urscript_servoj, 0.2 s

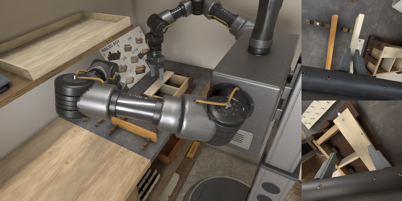R joints 110 22 -117 93 -63 25 -87, 547 -161 955, -9 14 -99, 93 -35 -13, 73. L joints 105 30 -112 104 -49 5 -10, 564 117 950, 18 -38 -91, 3 -92 39, 8. Torso joints 705. Base. Camera -36 672 1589, 48 -62 -62, -83 -56 -9
servoj([1.9239, 0.3803, -2.0505, 1.6220, -1.0996, 0.4385, -1.5104]) # right
rq_move(85) # right
servoj([1.8338, 0.5272, -1.9470, 1.8238, -0.8484, 0.0844, -0.1756]) # left
rq_move(236) # left
set_torso([0.705])
set_base([0.000, 0.000, 0.0000])

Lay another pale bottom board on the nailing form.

servoj([1.9133, 0.4024, -1.9827, 1.6307, -1.1038, 0.4683, -1.3393]) # right
servoj([1.7820, 0.5589, -1.8702, 1.8272, -0.7436, 0.0941, -0.1659]) # left
rq_move(255) # left
set_base([0.000, 0.000, 0.0003])
